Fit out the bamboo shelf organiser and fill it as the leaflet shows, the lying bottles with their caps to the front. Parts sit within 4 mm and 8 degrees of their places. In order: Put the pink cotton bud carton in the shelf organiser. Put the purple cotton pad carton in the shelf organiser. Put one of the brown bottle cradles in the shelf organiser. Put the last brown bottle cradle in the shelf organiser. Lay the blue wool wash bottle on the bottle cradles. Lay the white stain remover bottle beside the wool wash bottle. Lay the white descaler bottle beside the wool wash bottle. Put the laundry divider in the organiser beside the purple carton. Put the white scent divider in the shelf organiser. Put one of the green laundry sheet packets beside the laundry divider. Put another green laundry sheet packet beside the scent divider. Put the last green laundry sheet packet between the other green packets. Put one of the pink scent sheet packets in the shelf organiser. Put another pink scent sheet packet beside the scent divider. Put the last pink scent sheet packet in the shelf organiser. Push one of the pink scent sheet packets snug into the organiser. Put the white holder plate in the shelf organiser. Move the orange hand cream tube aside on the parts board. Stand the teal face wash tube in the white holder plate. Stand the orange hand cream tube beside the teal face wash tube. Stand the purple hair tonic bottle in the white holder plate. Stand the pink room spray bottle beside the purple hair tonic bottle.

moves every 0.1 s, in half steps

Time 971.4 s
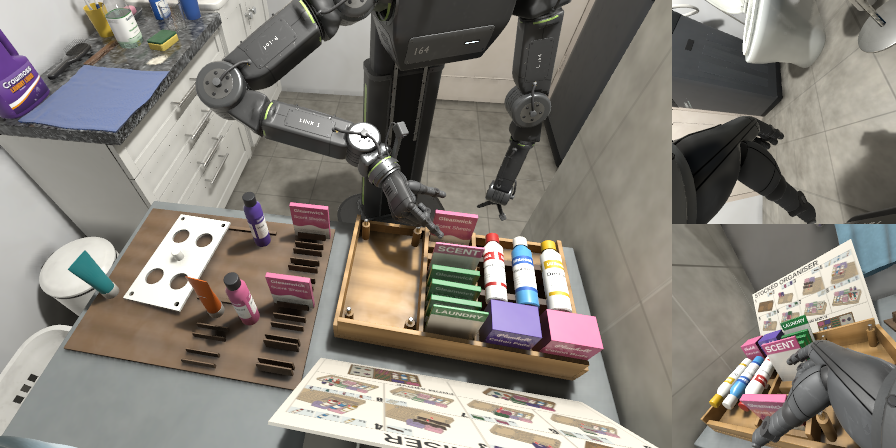C551 R545633359589540479478499403061t513490603i513590604m505537563r492534555l482533550e443601415 L635759478475587542412497453081t513510603i518411604m503410605r489410602l476412586e623647462

R493484499t500513501i500492502
R482470495499500503500t500515501i500487502
R465470485501500513500t500513500i500486501
R447478480504500524500t500512500i500489500
R425486470507498534500t500514500i500490500
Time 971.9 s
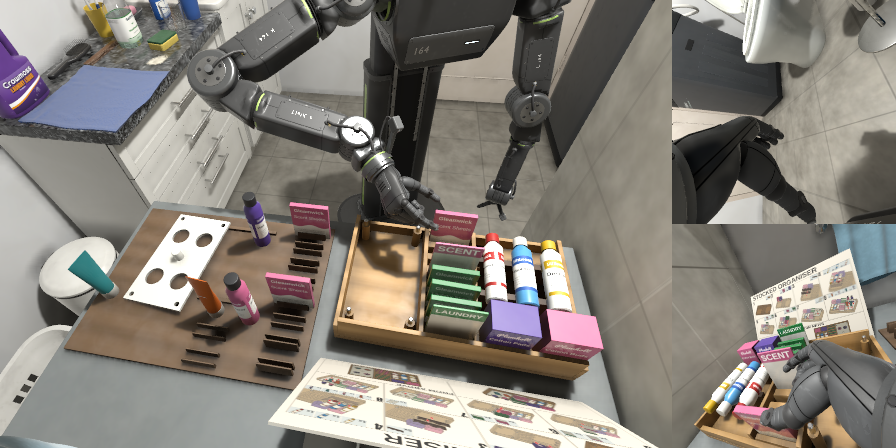C551 R540629356587545479478498403034t513508604i513573606m505537563r492534555l482533550e440594416 L635759478475587542412497453081t513510603i518411604m503410605r489410602l476412586e623647462

R408488462509498540500t500508500i500490500
R396488455510498542500i500489500
R393490454511498543500t500502500i500495500
R393490454509498544500t500502500i500496500
R393490454509498544500i500495499m500500499
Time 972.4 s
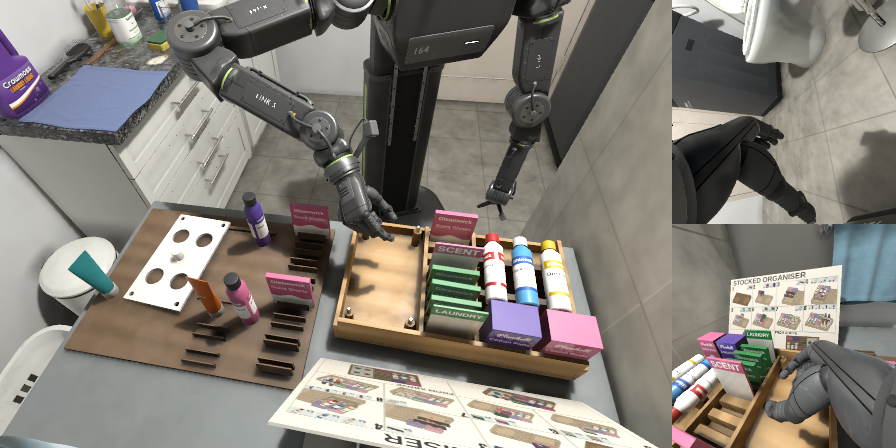C551 R518628347569570484480498402020t513517605i513562606m505537563r492534555l482533550e435579421 L635759478475587542412497453081t513510603i518411604m503410605r489410602l476412586e623647462

R394490456510498546500t501507499i501490498m500500497r500500498l500500498
R394490456510498546500t500501500i500499500m500499500r500500501l500500501
R394492456510498546500m500500501r500500501l500500501
R394492456509498544500r500500501l500500501
R396492455509498544500
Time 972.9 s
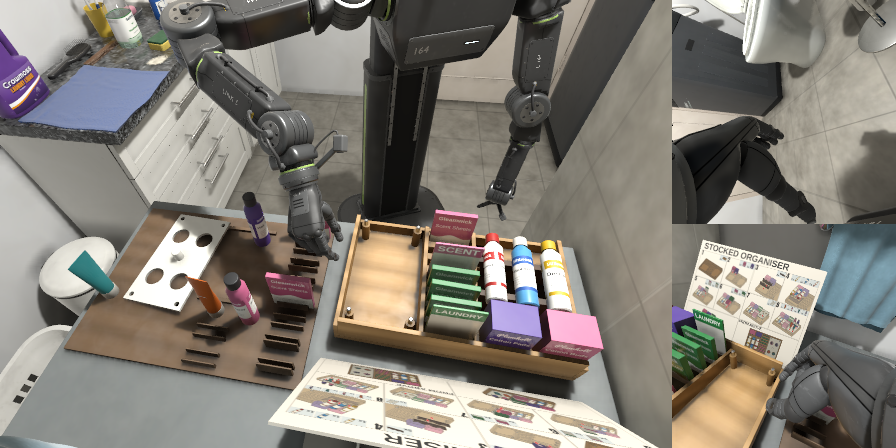C551 R494627336543590491481498402016t513519604i513559606m505536562r492534556l482533550e434576422 L635759478475587542412497453081t513510603i518411604m503410605r489410602l476412586e623647462

R399494456509498544500
R417498463508498538500
R437504473508498532500
R462518484
R479528492
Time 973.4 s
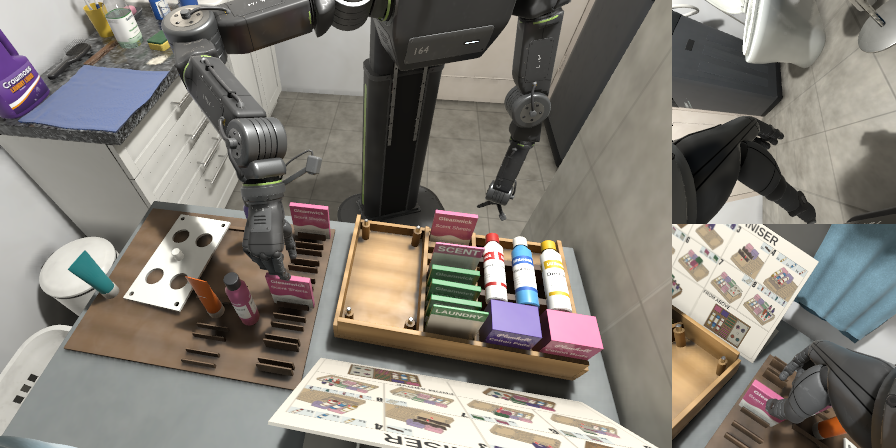C551 R477628329519598497484500401017t513519605i513559606m505537562r492534556l482533550e435577419 L635759478475587542412497453081t513510603i518411604m503410605r489410602l476412586e623647462

R492524497500500504500
R498512501
R501502502
hold
hold
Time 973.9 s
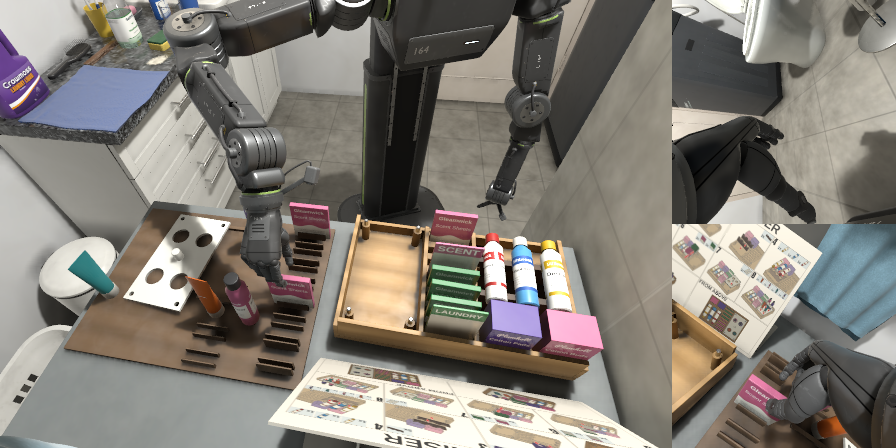C551 R475631328517598497484500401017t513519605i513559606m505537562r492534556l482533550e435578419 L635759478475587542412497453081t513510603i518411604m503410605r489410602l476412586e623647462

Re499492498
Le496500500
Re498484496
Le504500500
Re498484496
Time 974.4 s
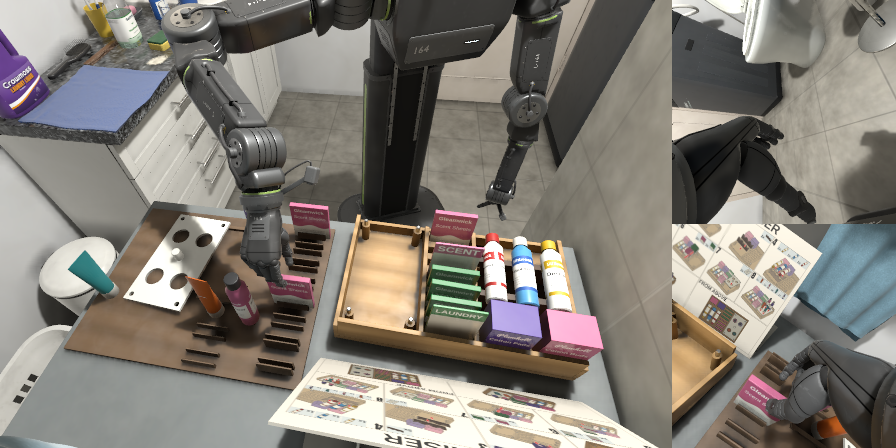C551 R475631328517598497484499401017t513519605i513559606m505537562r492534556l482533550e435576418 L635759478475587542412497453081t513510603i518411604m503410605r489410602l476412586e621647462

Le511500500
Re500480496
Le515500500
Re502478495
Le526498499
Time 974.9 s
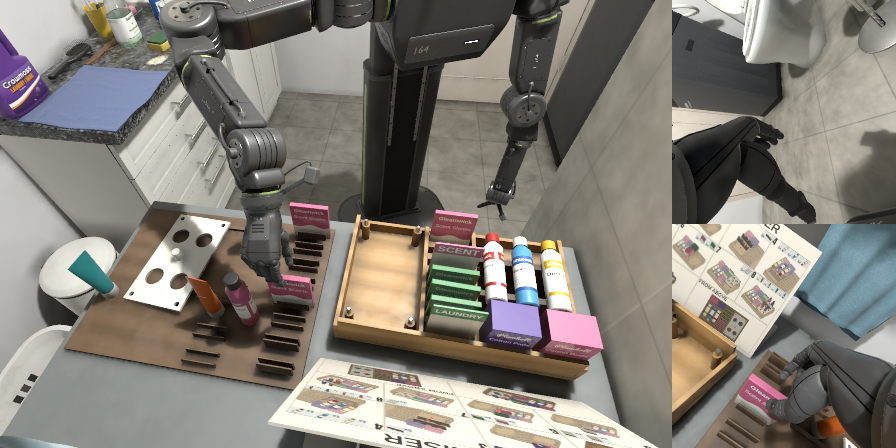C551 R475631328517598497484499401017t513519605i513559606m505537562r492534556l482533550e435573418 L635760478475587542412497453081t513510603i518411604m503410605r489410602l476412586e620647462

Re502476495
Re504476494 Le525498497
Re506470493
Re506472495
hold
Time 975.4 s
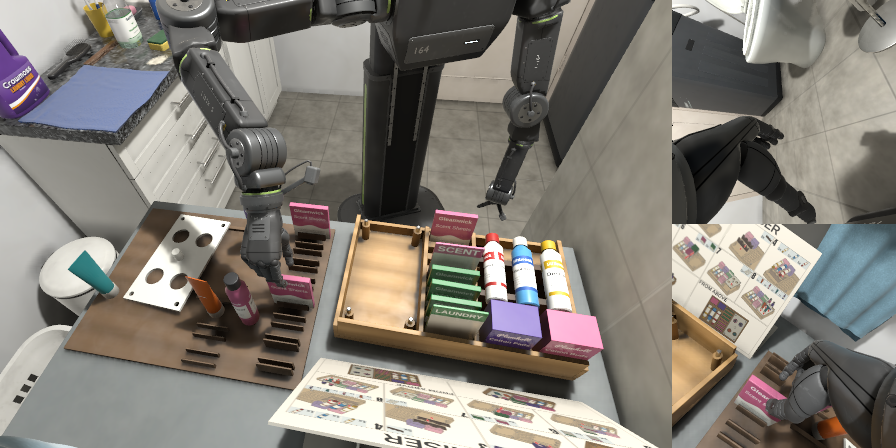C551 R475631328517598496484499401017t513519605i513559606m505537562r492534556l482533550e436568417 L635759478475587542412497453081t513510603i518411604m503410605r489410602l476412586e622647462

hold
hold
hold
hold
R503508501500502500500
R503520503501504502500
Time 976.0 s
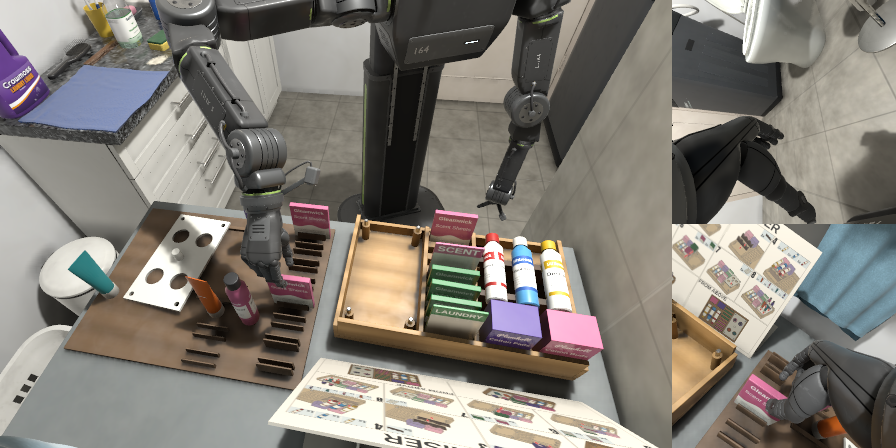C551 R475632328517598497483500401017t513519605i513559606m505537562r492534556l482533550e436567416 L635759478475587542412497453081t513510603i518411604m503410605r489410602l476412586e622647462

R503526501
R501524502
R501516502
hold
hold
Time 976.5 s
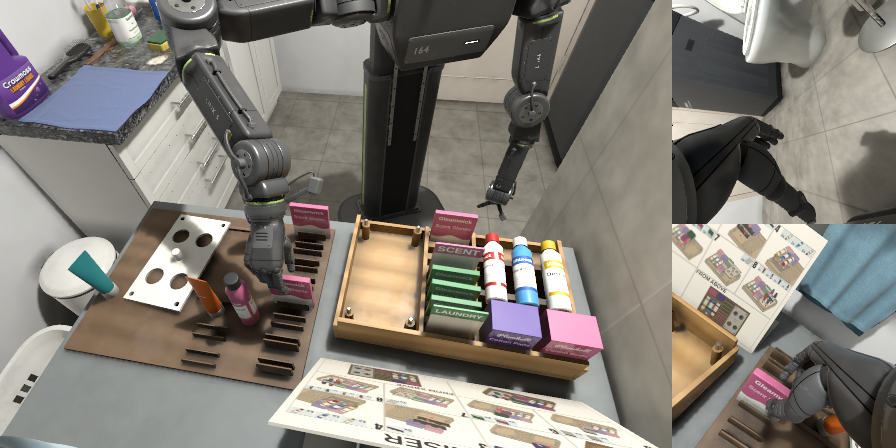C551 R475636328517599497482500402017t513519605i513559606m505537562r492534556l482533550e437567414 L635759478475587542412497453081t513510603i518411604m503410605r489410602l476412586e622647462

Rt500504500i500496500
Rt500506500i500494500
Rt500506500
Rt500505500i500494500
Rt500504500i500494500
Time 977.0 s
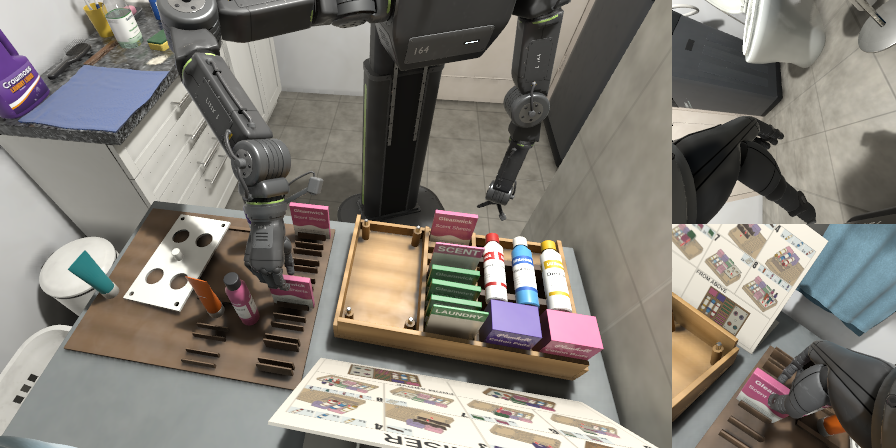C551 R475636328517599497482500402007t513525605i513553606m505537562r492534556l482533550e437567414 L635759478475587542412497453081t513510603i518411604m503410605r489410602l476412586e622647462

Rt500504500i501494500
Rt500505500i501493500
Rt500505500i501494500
Rt500501499i500497499
Rt500503499i500496498m500500499r500500499l500500499
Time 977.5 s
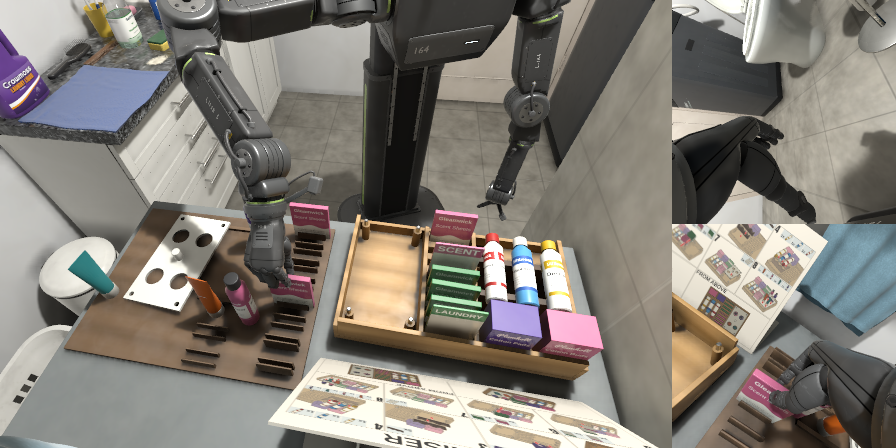C551 R475636328517599497482500402002t513527605i514547606m505537562r492534556l482533550e437567414 L635759478475587542412497453081t513510603i518411604m503410605r489410602l476412586e622647462

R501494502i500496498m500500498r500500498l500500498
R501476502i500498499m500500497
R503452503i500499499r500500498
R512430501501500502500e493506510
R527420501505500502500e500502500
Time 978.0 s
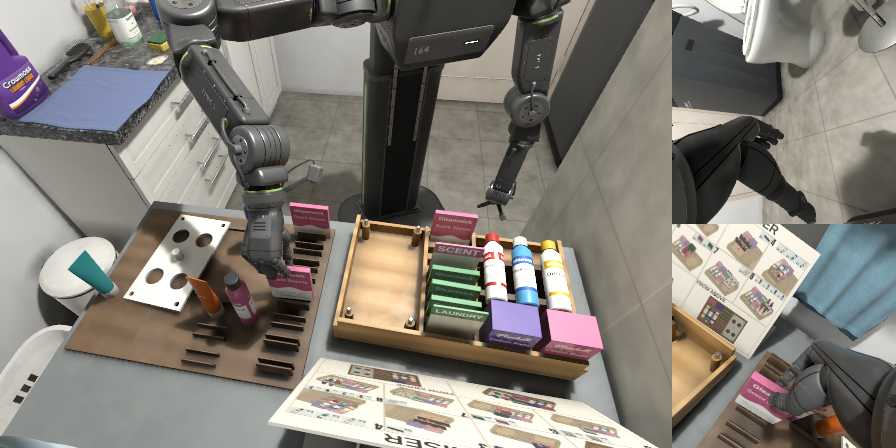C551 R476628328516599497482500402002t513526605i514545606m505537559r492534553l482533548e436567416 L635759478475587542412497453081t513510603i518411604m503410605r489410602l476412586e622647462

R556418497512500503500e515488471 Le500500500
R585420494521500504500e534470443
R606422492526500504500e552452421 Le494500501
R615422492528500505500
R617422496528500505500e577432417
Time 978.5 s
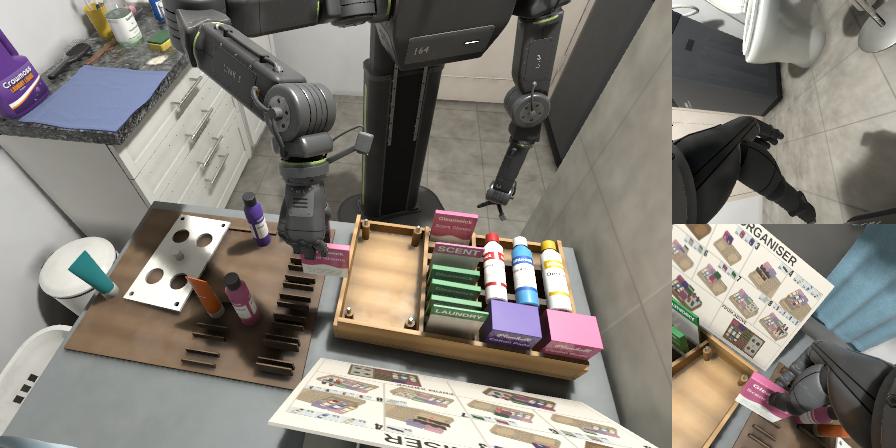C551 R495612327513598513481515403002t513526605i514545606m505537559r492534553l482533548e444561405 L635759478475587542412497453081t513510603i518411604m503410605r489410602l476412586e622647462

R619424501527500506500e584430423
R621428511522500505500e585432435 Le498500501
R623432519515500504500e583428451
R621440531502500504500e573432467 Le504500500
R622446541491500504500e569428482
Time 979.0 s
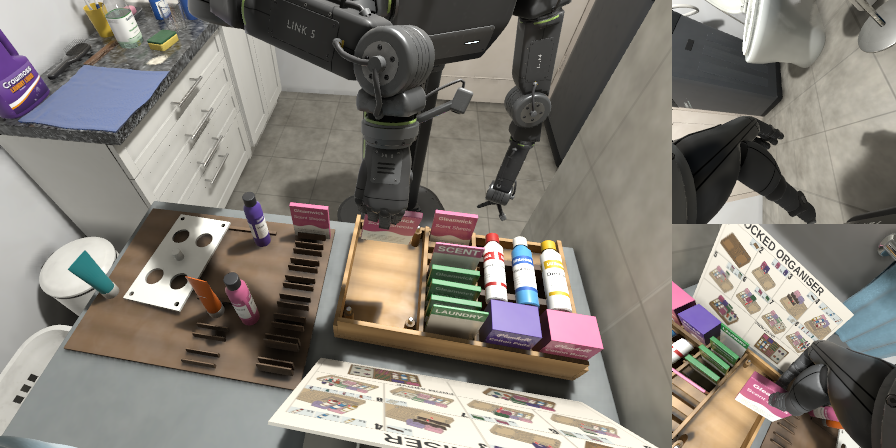C551 R520598331510597524480525405002t512526605i514545606m505537559r492534553l482533548e461546392 L635760478475587542412497453081t513510603i518411604m503410605r489410602l476412586e623647462

R622456552484500503500e566430490 Le496500500
R620468558481500502500e568436491
R614494558477500502500
R604526554473500499500
R579568543472500495500
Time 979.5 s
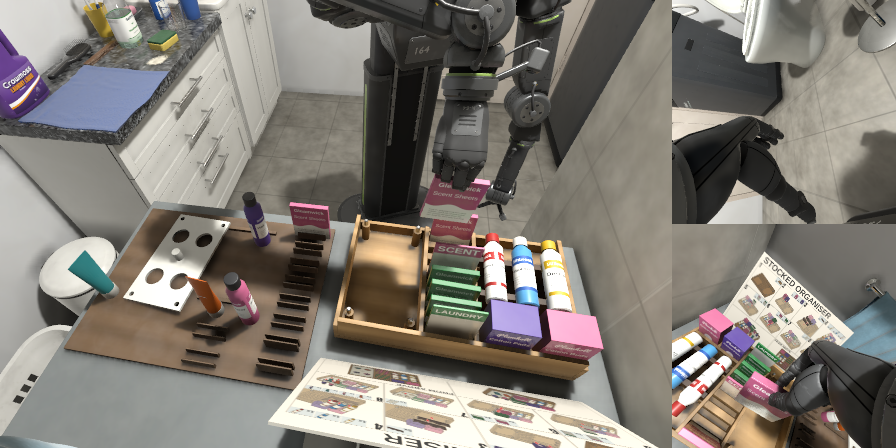C551 R545596342508599507479509403002t512526605i514545606m505537559r492534553l482533548e475534390 L635760478475587542412497453081t513510603i518411604m503410605r489410602l476412586e622647462

R554602533472500491500
R527620521475500489500
R509620511480500489500
R501600506485500491500
R498576505489500494500
